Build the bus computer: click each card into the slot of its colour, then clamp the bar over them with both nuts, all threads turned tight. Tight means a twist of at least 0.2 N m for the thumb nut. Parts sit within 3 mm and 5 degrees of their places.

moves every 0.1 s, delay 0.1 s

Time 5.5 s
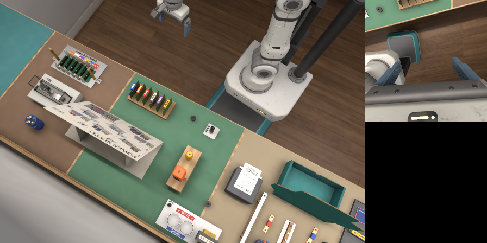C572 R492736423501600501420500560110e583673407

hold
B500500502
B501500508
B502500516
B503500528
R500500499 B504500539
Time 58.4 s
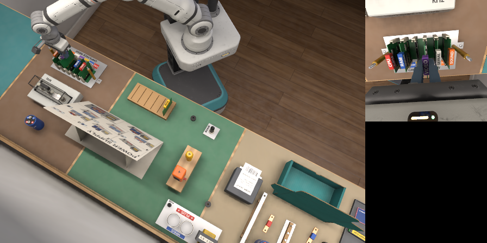C572 R364790423500600500412500548010e450701443

R500535500
R500532500
R500525500
R500522500501500499500
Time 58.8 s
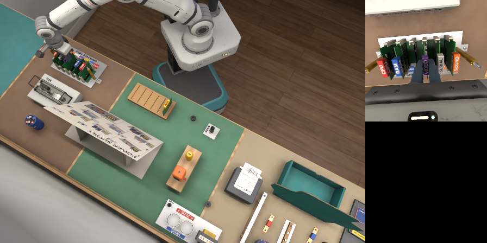C572 R364797423499600499412500548010e448703443

hold
hold
R500511500
R500502500501500499510
R500500500
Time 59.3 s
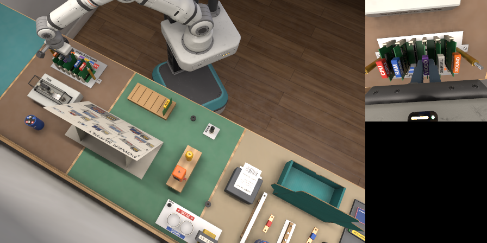C572 R364797423499600499412500548010e448703443

hold
hold
hold
R500499500
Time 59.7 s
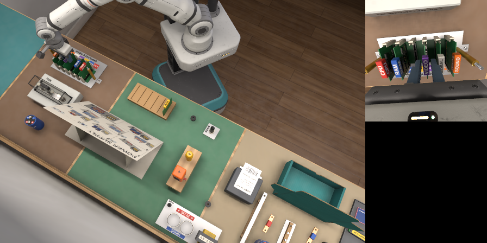C572 R364797423500600500412500548020e448703443

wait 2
R500489500
R502477499
R509464496
R519460491
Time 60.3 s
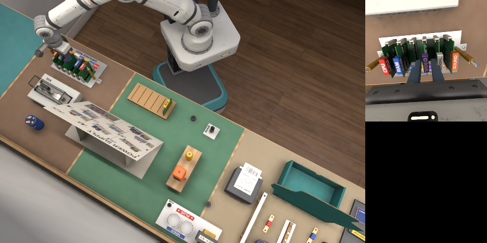C572 R364793423500600500412500548020e449702443

R536467483
R551479476
R561491471
R564497469
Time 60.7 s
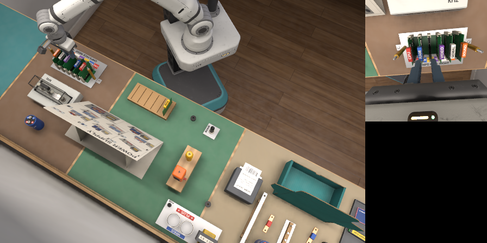C572 R377781417500600500412500548020e462692442

R565500469
R565500468
R565500468
R565500469
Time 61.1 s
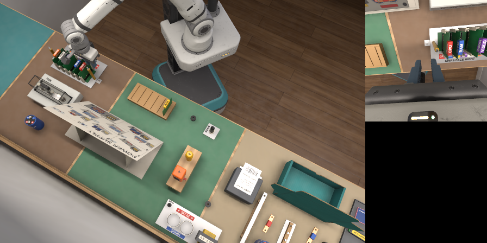C572 R403780405499600500412499548020e479682441

R565500469
R565500469
R564500468
R564500468
